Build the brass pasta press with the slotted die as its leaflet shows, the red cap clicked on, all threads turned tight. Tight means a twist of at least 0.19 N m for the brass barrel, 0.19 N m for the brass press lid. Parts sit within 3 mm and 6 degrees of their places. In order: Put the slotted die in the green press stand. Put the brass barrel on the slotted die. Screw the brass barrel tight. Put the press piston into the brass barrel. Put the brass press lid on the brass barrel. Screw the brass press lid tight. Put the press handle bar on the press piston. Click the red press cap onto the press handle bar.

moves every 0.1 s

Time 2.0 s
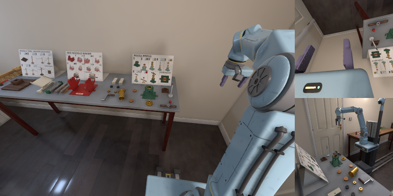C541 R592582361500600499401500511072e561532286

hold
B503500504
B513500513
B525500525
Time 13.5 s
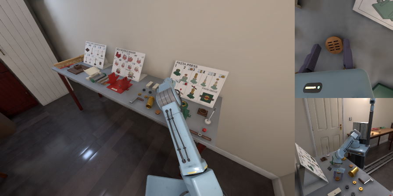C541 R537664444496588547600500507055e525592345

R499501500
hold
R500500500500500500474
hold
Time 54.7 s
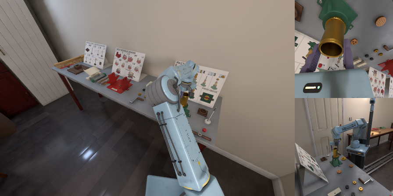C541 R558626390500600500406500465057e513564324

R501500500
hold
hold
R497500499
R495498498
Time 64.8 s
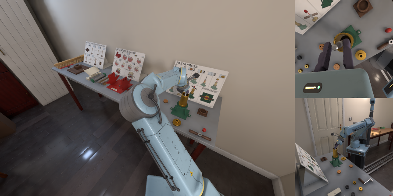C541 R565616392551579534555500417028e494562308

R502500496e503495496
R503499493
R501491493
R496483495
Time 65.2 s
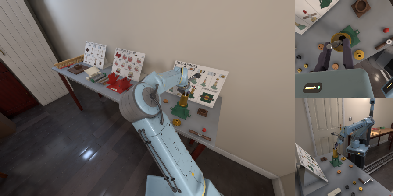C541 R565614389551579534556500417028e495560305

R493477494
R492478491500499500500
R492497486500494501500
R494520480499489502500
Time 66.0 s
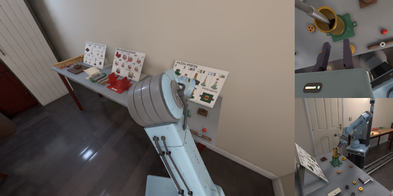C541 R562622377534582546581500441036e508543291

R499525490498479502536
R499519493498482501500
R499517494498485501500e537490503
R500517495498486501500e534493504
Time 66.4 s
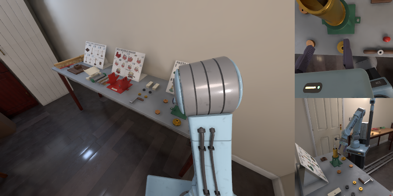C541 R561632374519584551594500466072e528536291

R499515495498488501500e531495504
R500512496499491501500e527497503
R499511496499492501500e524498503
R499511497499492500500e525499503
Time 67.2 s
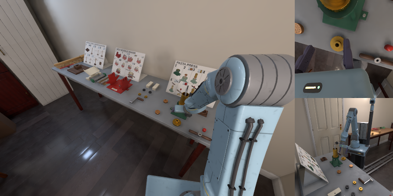C541 R561643371505586550600500491072e551535295

R499513496499494500500
R500513496499495500500
R499512496499494500500
R499512496499494500500
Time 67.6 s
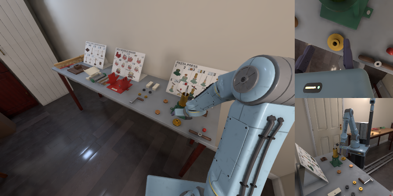C541 R560648369501587549600499500072e564537297

R499512497499495501500
R499515497500496501500
R500518497500497500500
R500514498
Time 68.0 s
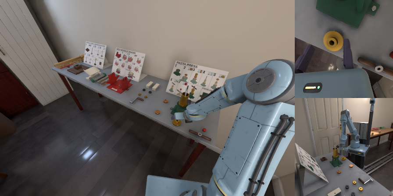C541 R560655367497587548600500506072e575541301

R498506499
hold
hold
R500501500
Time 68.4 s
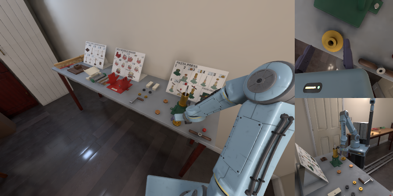C541 R560656367497587548600500507072e577542302

R501506500
R500511500
R499516501
R498518500
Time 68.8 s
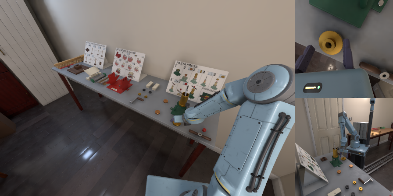C541 R560662367497587548600500506072e581546305

R498515500
R498509500
hold
R500501500
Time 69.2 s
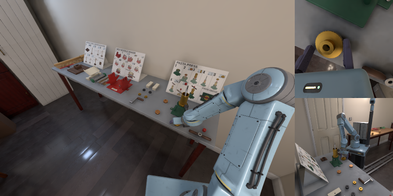C541 R559665367497587548600500507072e584550309

hold
R500500500500500500477
hold
R499500500
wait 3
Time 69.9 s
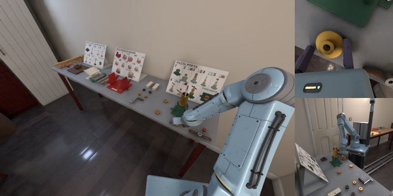C541 R559665367497587548600500507070e584550309

hold
hold
hold
hold
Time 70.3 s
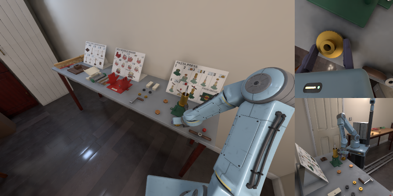C541 R559665367497587548600500507058e584550309

hold
hold
R500491500
R501480500500499500500
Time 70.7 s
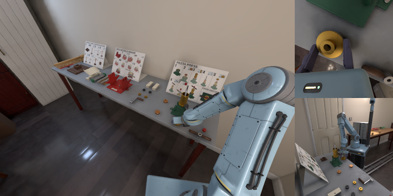C541 R559663367497587548600500507058e583548308

R502465499500494501500
R504456498500488501500
R504453500500482500500
R504454503500478500500
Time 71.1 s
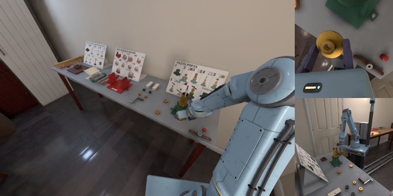C541 R560644367487587547596500528058e570537294

R504457505500475500500e488488477
R505459506500473500500
R505462508500472500500
R503464509500471500500
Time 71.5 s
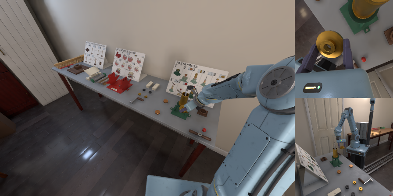C541 R562627370469587538577500563058e568533286

R503466510500471500500
R503467511500471500500
R503468513500472500500
R504467515500471500500
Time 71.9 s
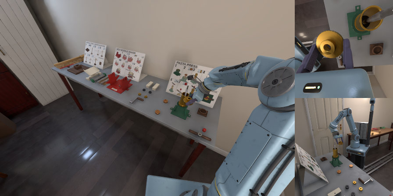C541 R563612375457587522544500590058e571535289

R504468517500471500500
R506469519500472500500
R506472522500474500500
R507476526499476500500
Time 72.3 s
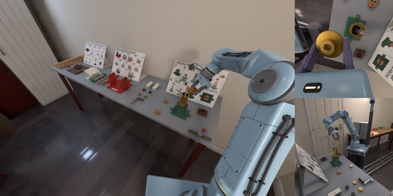C541 R565599383452588502504500600058e578541300

R509481528500478500500
R510490529500483500500
R510497529500487500500
R509502528500490500500
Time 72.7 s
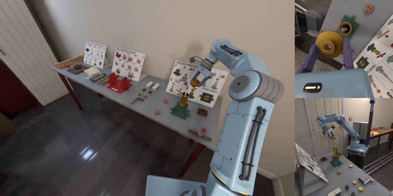C541 R570595396453588490480500598058e582556318

R509508523500494500500
R507512517
R504508509
R502503503500500500500
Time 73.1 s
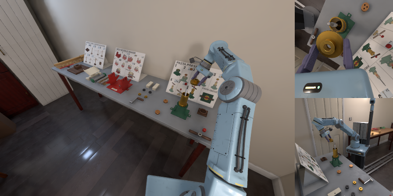C541 R572599402453588489476500597058e583567328

hold
hold
R493500498
R486500497
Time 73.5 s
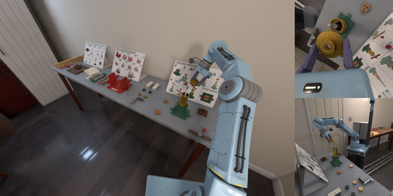C541 R570599401453588489476500597058e582566327

R479501496e496489492
R477503495
R482504496
R489505497
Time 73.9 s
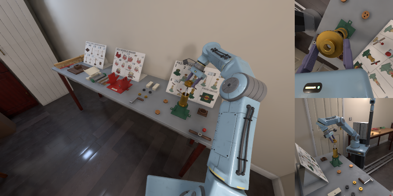C541 R562601400453588489476500597058e580561324

R496508499
R499510499
R500513500
R500515500
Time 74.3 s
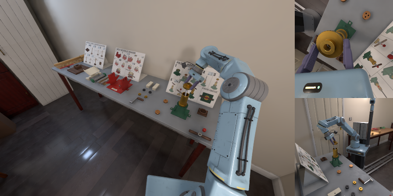C541 R561606399453588489476500597058e580561324

R500516500500497500500
R499516499500494500500
R497513498499489500500
R496510497499484500500
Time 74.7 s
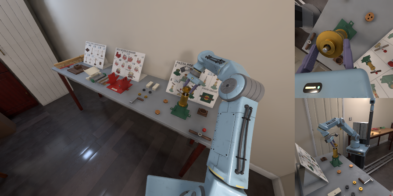C541 R560612399455588482464500593058e580563326

R496509498500481500500
R496509498500481500500
R496509498500483500500
R496509499500487500500
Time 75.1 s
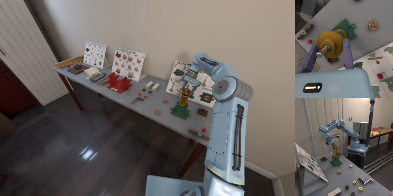C541 R559616398461588472441500581058e579568330

R499508499499493500500
R500508499
R500507499500499500500
R500505499
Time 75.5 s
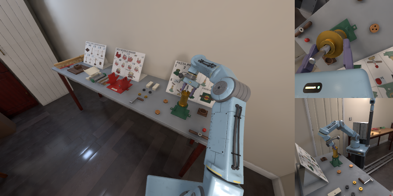C541 R558620398462587470437500578058e579570332

hold
hold
R503501502500512500500
R505500503500524500500e510488487
R508500504500536500500
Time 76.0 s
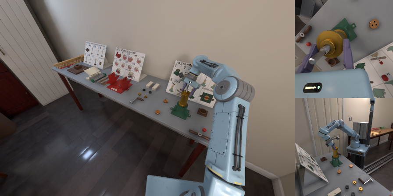C541 R559620399458587477451500587058e581567329

R510500503500544500500
R511500502500548500500
R512500500499549500500
R511500498499549500500
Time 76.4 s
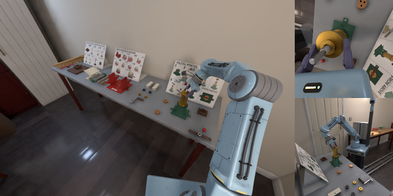C541 R564620400452587509518499598058e581554317

R510500496499549500500e484470469
R509500494499549500500
R508500493499548500500
R506500491499547500500
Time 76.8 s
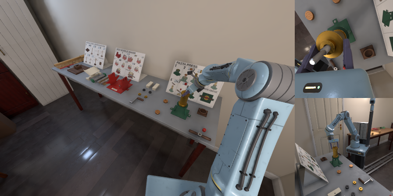C541 R569620397471588538578499562058e571542304

R505500490500547501500
R503500491500541501500
R501500493500535501500
R500500493500532501500
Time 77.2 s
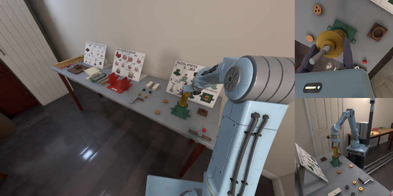C541 R571620393498588548600499506058e557536298

R499500494500528501500
R499500495500524501500
R498500496500522501500
R498500496500522501500
